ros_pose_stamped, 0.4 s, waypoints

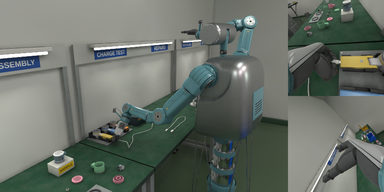R 465 -280 682, 99 15 4, 15 -99 0, 96, tips 15 -12 123, 21 106 124, 4 106 125. L 559 393 20, 46 9 -88, 59 -78 23, 0, tips 10 -39 102, 19 -57 108, 7 -45 64. Base. Camera -442 1187 656, 65 -71 -26, -74 -67 -2
right_pose: {position: {x: 0.4651, y: -0.2802, z: 0.6822}, orientation: {x: -0.692, y: -0.051, z: -0.718, w: 0.053}}
right_gripper: {position: 0.0960}
right_thumb: {thumb_x: 0.0150, thumb_y: -0.0120, thumb_z: 0.1231}
right_index: {index_x: 0.0212, index_y: 0.1056, index_z: 0.1243}
right_middle: {middle_x: 0.0040, middle_y: 0.1063, middle_z: 0.1253}
left_pose: {position: {x: 0.5594, y: 0.3934, z: 0.0196}, orientation: {x: 0.912, y: 0.332, z: 0.240, w: 0.039}}
left_gripper: {position: 0.0000}
left_thumb: {thumb_x: 0.0097, thumb_y: -0.0394, thumb_z: 0.1022}
left_index: {index_x: 0.0194, index_y: -0.0568, index_z: 0.1077}
left_middle: {middle_x: 0.0065, middle_y: -0.0447, middle_z: 0.0641}
base: {forward: 0.0000, left: 0.0000, turn_left: 0.000}

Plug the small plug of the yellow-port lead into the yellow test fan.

right_pose: {position: {x: 0.4648, y: -0.2804, z: 0.6824}, orientation: {x: -0.691, y: -0.051, z: -0.719, w: 0.053}}
left_pose: {position: {x: 0.5619, y: 0.3927, z: 0.0202}, orientation: {x: 0.911, y: 0.332, z: 0.241, w: 0.041}}
left_gripper: {position: 0.0135}
left_thumb: {thumb_x: 0.0188, thumb_y: -0.0266, thumb_z: 0.1071}
left_index: {index_x: 0.0179, index_y: -0.0664, index_z: 0.1077}
left_middle: {middle_x: 0.0065, middle_y: -0.0433, middle_z: 0.0736}
base: {forward: -0.0003, left: -0.0002, turn_left: 0.000}
